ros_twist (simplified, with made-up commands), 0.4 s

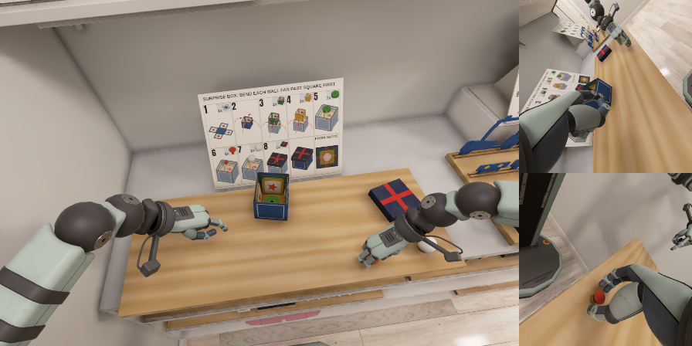R 365 -150 44, 0 0 -100, -17 99 0, 33, tips 13 16 105, 20 62 105, 5 62 105, -8 34 56. L 431 258 163, 0 0 -100, -42 91 0, 0, tips 28 -66 79, 24 -92 102, 4 -33 53, -8 -32 49. Base. Camera 165 133 715, 61 -4 -79, -12 -99 -5

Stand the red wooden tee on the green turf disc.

right_twist: {linear: {x: 0.000, y: -0.002, z: -0.015}, angular: {x: 0.00, y: 0.00, z: 0.00}}
right_gripper: {position: 0.033}
right_thumb: {thumb_x: 0.000, thumb_y: 0.000, thumb_z: 0.000}
right_index: {index_x: 0.000, index_y: 0.000, index_z: 0.000}
right_middle: {middle_x: 0.000, middle_y: 0.000, middle_z: 0.000}
right_ring: {ring_x: 0.000, ring_y: 0.000, ring_z: 0.000}
left_twist: {linear: {x: 0.000, y: 0.000, z: 0.000}, angular: {x: 0.00, y: 0.00, z: 0.00}}
left_gripper: {position: 0.000}
left_thumb: {thumb_x: 0.000, thumb_y: 0.000, thumb_z: 0.000}
left_index: {index_x: 0.000, index_y: 0.000, index_z: 0.000}
left_middle: {middle_x: 0.000, middle_y: 0.000, middle_z: 0.000}
left_ring: {ring_x: 0.000, ring_y: 0.000, ring_z: 0.000}
cmd_vel: {linear: {x: 0.000, y: 0.000}, angular: {z: 0.000}}
